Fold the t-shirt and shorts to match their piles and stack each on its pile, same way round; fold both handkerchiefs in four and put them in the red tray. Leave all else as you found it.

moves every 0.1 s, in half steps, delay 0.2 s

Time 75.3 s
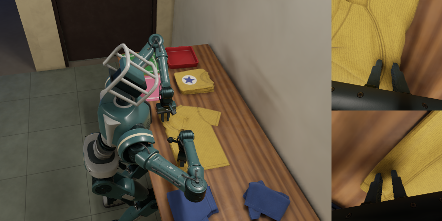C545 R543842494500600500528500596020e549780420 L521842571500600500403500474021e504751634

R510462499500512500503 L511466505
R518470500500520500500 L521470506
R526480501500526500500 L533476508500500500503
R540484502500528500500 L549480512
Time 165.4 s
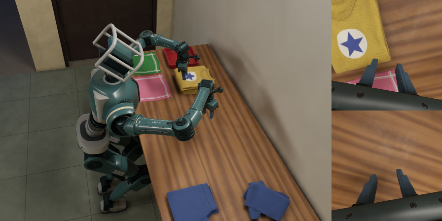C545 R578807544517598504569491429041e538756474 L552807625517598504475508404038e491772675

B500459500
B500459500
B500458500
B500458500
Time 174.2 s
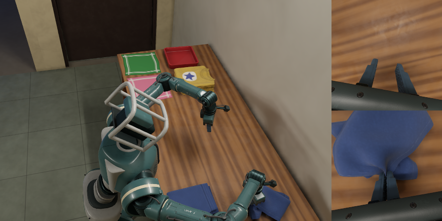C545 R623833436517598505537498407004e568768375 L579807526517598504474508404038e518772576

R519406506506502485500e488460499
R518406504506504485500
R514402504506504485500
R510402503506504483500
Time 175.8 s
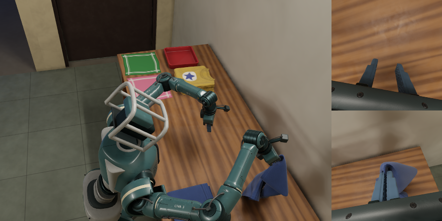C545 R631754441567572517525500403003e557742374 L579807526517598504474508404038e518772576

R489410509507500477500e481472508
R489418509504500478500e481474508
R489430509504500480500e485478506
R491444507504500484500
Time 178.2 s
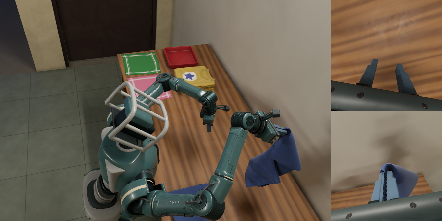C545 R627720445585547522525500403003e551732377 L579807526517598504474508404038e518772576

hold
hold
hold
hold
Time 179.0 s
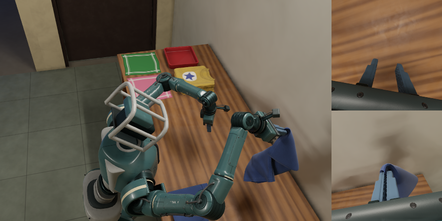C545 R627720445585547522525500403003e551732377 L579807526517598504474508404038e518772576

hold
hold
hold
hold
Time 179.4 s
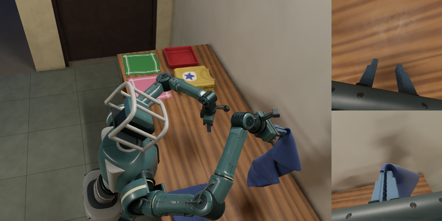C545 R627720445585547522525500403003e551732377 L579807526517598504474508404038e518772576

hold
hold
hold
hold
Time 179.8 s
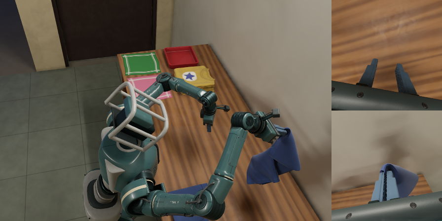C545 R627720445585547522525500403003e551732377 L579807526517598504474508404038e518772576

hold
hold
hold
hold
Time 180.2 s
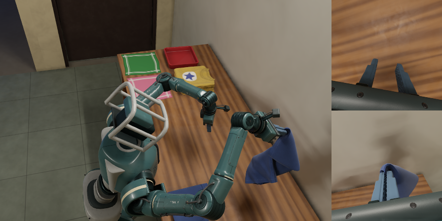C545 R627720445585547522525500403003e551732377 L579807526517598504474508404038e518772576

hold
hold
hold
hold
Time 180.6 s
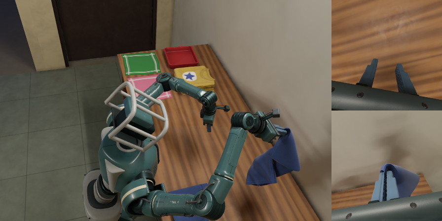C545 R627720445585547522525500403003e551732377 L579807526517598504474508404038e518772576

hold
hold
hold
hold
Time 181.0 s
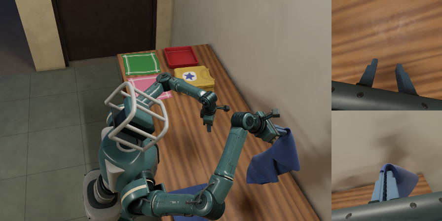C545 R627720445585547522525500403003e551732377 L579807526517598504474508404038e518772576

hold
hold
hold
hold
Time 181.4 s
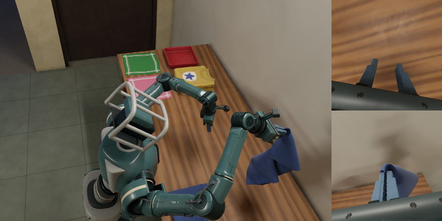C545 R627720445585547522525500403003e551732377 L579807526517598504474508404038e518772576

hold
hold
hold
hold
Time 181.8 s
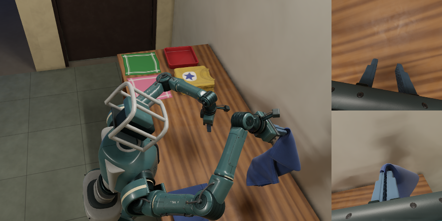C545 R627720445585547522525500403003e551732377 L579807526517598504474508404038e518772576

hold
hold
hold
hold
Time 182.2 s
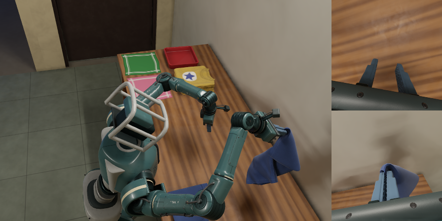C545 R627720445585547522525500403003e551732377 L579807526517598504474508404038e518772576

hold
hold
hold
hold
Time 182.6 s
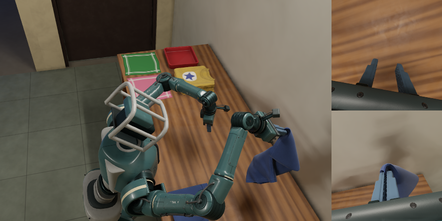C545 R627720445585547522525500403003e551732377 L579807526517598504474508404038e518772576

hold
hold
hold
hold
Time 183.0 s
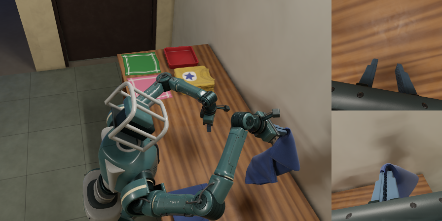C545 R627720445585547522525500403003e551732377 L579807526517598504474508404038e518772576

hold
hold
hold
R495502506 L494498503500502500500
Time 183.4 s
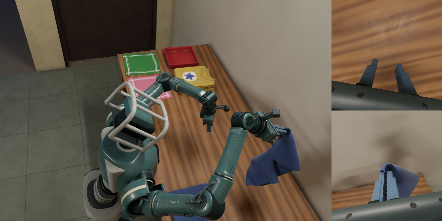C545 R627720445585547522525500403003e551732377 L579807526517598504474508404038e518772576

R490504513500500502500 L487494509500504502500
R481506526500500504500 L478488518500510504500
R474508535499500506500 L469484527500514504500
R465512542497500506500 L458480534501516506500
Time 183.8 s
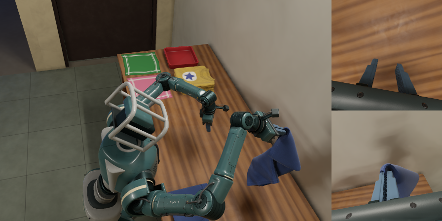C545 R626720447585548522525500403003e551732378 L577806527516599504472508404038e516772578

R460512550497500506500 L452478537501518508500
R458514554499500508500 L449476539499522508500e451482527
R458516556499500508500 L447476540499522508500e445482528
R458516556497500508500 L445476540501522508500e445480524
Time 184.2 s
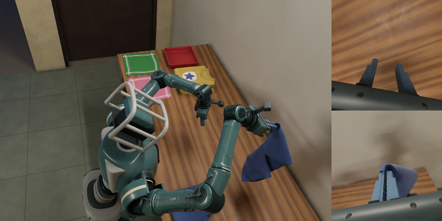C545 R620722455583551521525500403003e551730382 L569803533513599503462507408038e510772582

R458516556497500510500 L447476540501522508500e445484522
R458516556497500510500 L447476540499522508500e448488518
R458516556497500508500 L447476540499520508500e448490516
R460514554499500506500 L449476541501520508500e450486513
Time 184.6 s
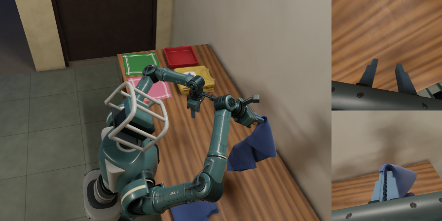C545 R611726467580557521525500403003e550726390 L558797542508600501447505416038e498768587

R462514548499500506500 L454478537501518508500
R467512543499500506500 L458480532499516508500
R472510535499500506500 L465484526499514506500
R481506524500500504500 L476490517500510504500e475492503
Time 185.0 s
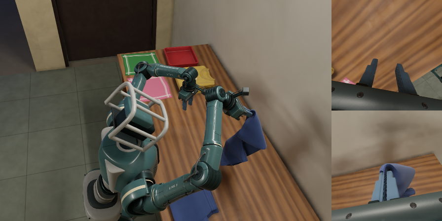C545 R602729478576562520525500403003e549724399 L548792550503600500435502424038e488766590

R488504515 L487494511502506502500e482490502
R495502508 L493496505
hold
hold
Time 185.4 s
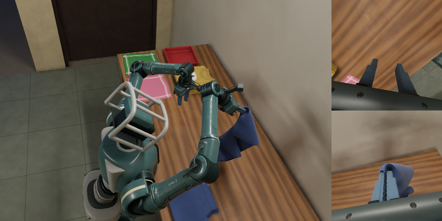C545 R598731484574564519525500403003e548723404 L542790555500600500429500430038e483765591

hold
hold
hold
hold
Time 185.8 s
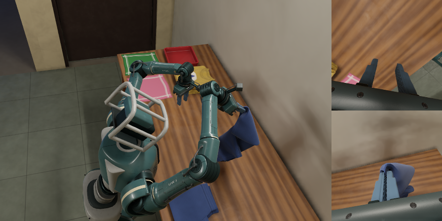C545 R598731484574564519525500403003e548723405 L542790555500600500429500430038e483765591

B500501500
B500504500
B500509500
B500513500
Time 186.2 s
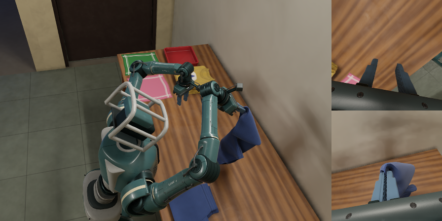C545 R598731484574564519525500403003e548723405 L542790555500600500429500430038e483765591

B500517500
B499521500
B499524500
B500527500
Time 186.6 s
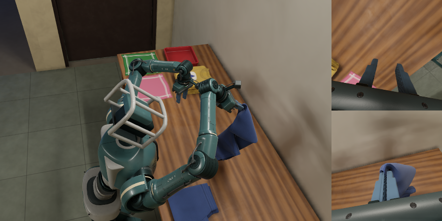C545 R597731489574564519525500403003e547723409 L541790560500600500429500430038e481765596

B500530500
B500532500
B499534500
B499536500
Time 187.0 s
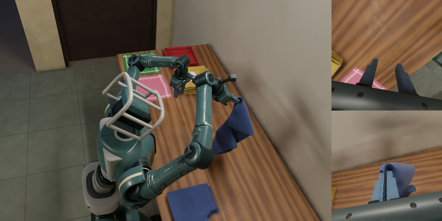C545 R594731500574564519525500403003e544723420 L538790570500600500429500430038e478765607

B499538500
B500539500
B500540500
B499540500
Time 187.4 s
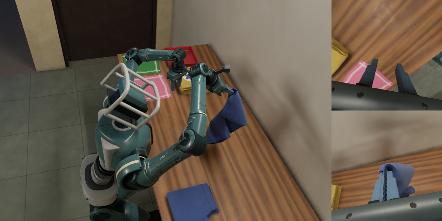C545 R589731514574564519525500403003e540723435 L533790585500600500429500430038e474765621

B499539500
B499538500
B500537500
B500536500
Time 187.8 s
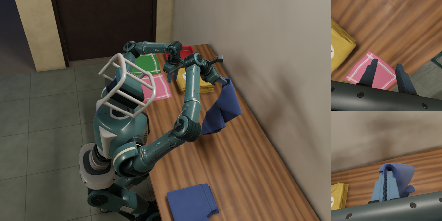C545 R585731531574564519525500403003e535723451 L529790601500600500429500430038e470765637

B499534500
B499532500
R498498498500500500500 B499529500
B500526500
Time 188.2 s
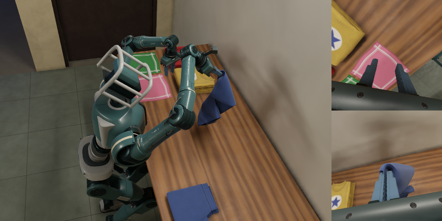C545 R581731545574564519525500403003e531723466 L525790616500600500429500430038e466765652

B500523500
B500520500
B500516500
B500512500
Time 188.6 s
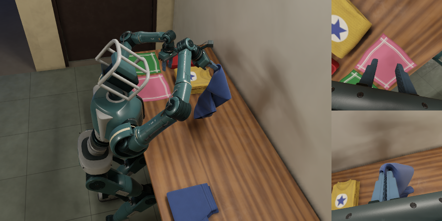C545 R577731557574564519525500403003e528723479 L522790628500600500429500430038e462765665

B500508500
hold
R500500500
hold
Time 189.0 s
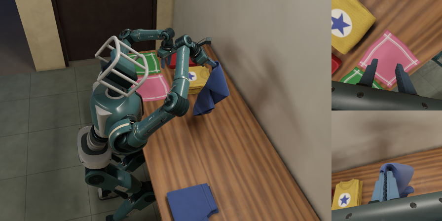C545 R576731562574564519525500403003e527723482 L520790632500600500429500430038e461765668

hold
hold
hold
hold
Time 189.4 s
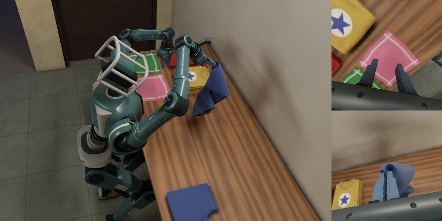C545 R576731562574564519525500403003e527723482 L520790632500600500429500430038e461765668

hold
hold
hold
hold
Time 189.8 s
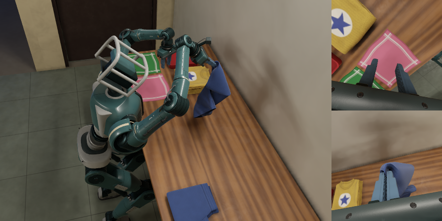C545 R576731562574564519525500403003e527723482 L520790632500600500429500430038e461765668

hold
hold
hold
hold
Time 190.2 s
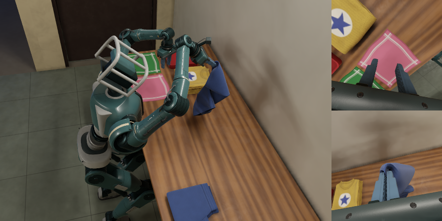C545 R576731562574564519525500403003e527723482 L520790632500600500429500430038e461765669

R497504508
R494510517500500502500
R488522533497500506500
R483532542497500508500
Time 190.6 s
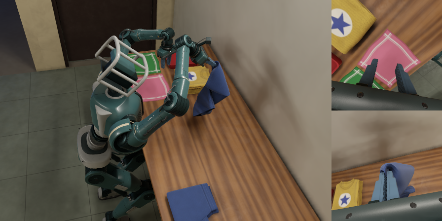C545 R576731562574564519525500403003e527723483 L520790632500600500429500430038e461765669

R481544548497500510500
R481552546499500510500
R482562538497500512500
R487568525496500514500
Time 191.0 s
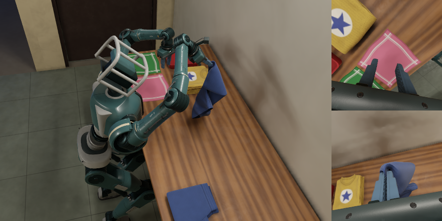C545 R573738570571568518525500403003e527724490 L520790633500600500429500430038e461765669

R494574501496500514500
R500578482496500514500
R506580464497500512500
R509580457499500512500
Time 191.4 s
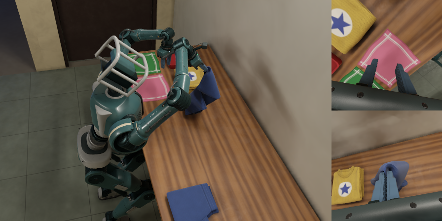C545 R570752576564575516525500403003e531728494 L520790633500600500429500430038e461765669

R510576451499500512500
R510570449496500514500
R510566447496500514500
R510564443497500512500e514524447
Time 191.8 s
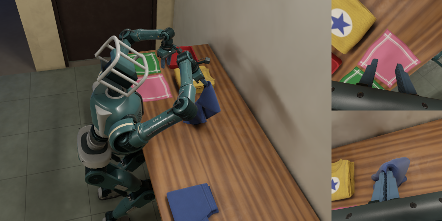C545 R571769567557581515525500403003e537734485 L520790632500600500429500430038e461765669

R513562437497500512500
R513558435497500512500
R514558431496500514500
R514556431497500512500
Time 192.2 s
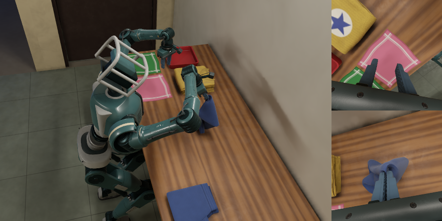C545 R574783555550586513525500403003e541740474 L520790632500600500429500430038e461765669

R514558429497500512500
R516558431495500511500
R516556431497500512500
R514556433497500512500
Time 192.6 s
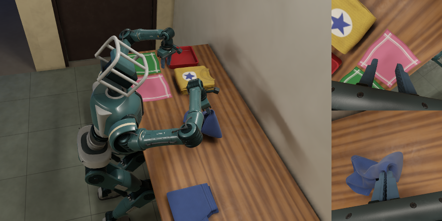C545 R577797538541591511525500403003e542749458 L520790632500600500429500430038e461765669

R512556433496500514500
R512558433496500514500e487528454
R514558433496500514500
R513556435497500512500
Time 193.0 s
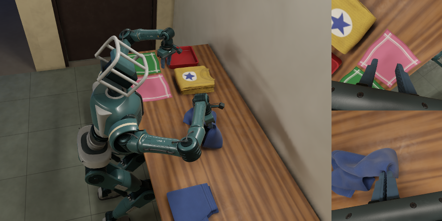C545 R579809524532594509525500403003e541757447 L520790632500600500429500430038e461765669

R514556433495500511500
R514554431495500511500
R512550433497502512500
R511548435497502512500
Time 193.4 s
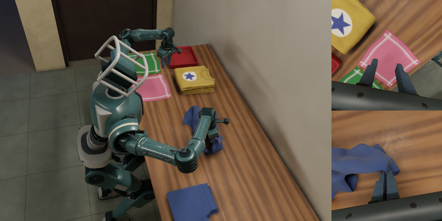C545 R582821510524597506526500403003e538764438 L520790632500600500429500430038e461765669

R511544439497500512500
R512540443497500510500
R510534447497500510500
R509528453497500508500
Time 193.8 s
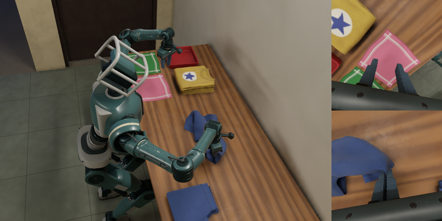C545 R584830498516599504525500403003e535768434 L520790632500600500429500430038e461765669

R506522460499500506500
R506518468500500504500
R504512480498500504500
R503508488
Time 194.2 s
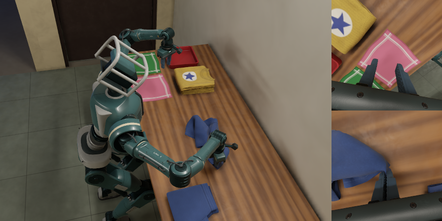C545 R586836488510599503525500403003e533772430 L520790632500600500429500430038e461765669

Re498492500
hold
hold
hold
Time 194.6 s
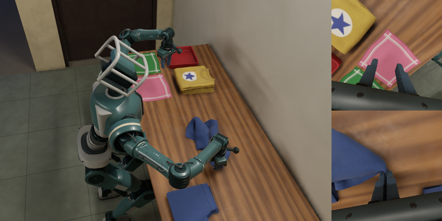C545 R587838485509600502525499403003e532771430 L520790632500600500429500430038e461765668

R500498500
R500496500500502502506
R500490500
R500486500502502502512
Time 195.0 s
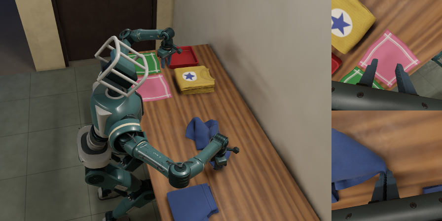C545 R587838485509600502525499403003e532771430 L520790632500600500429500430038e461765668

R498482500502502502500
R498480502500502502510
R498476504500504504500
R497474506500504504505
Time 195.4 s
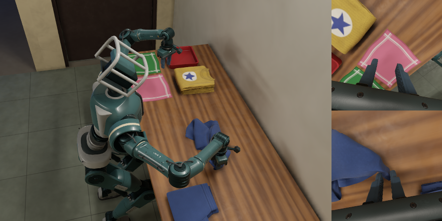C545 R586835485507600502524501403021e532771430 L520790632500600500429500430038e461765668

R495474508500508504500
R490474513500512502500
R485468526502518500500
R475466543502522500500
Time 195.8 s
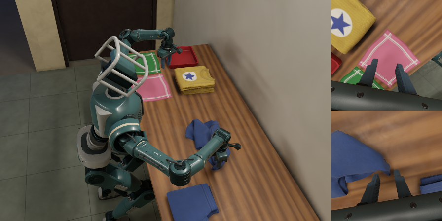C545 R585829486504600502519501402030e533769431 L520790632500600500429500430038e461765668

R465464559502524502500
R460464568502524502503
R457466576504524502500
R455472576504524502500e518470536
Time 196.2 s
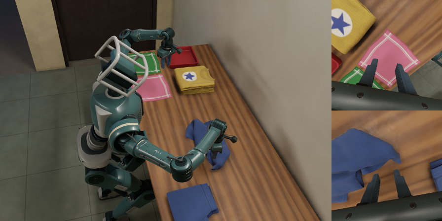C545 R580822496504600502503502400030e534766433 L520790632500600500429500430038e461765668

R458480572502524502500
R462486566502522500500
R467496559502520500500
R472504553504518500500
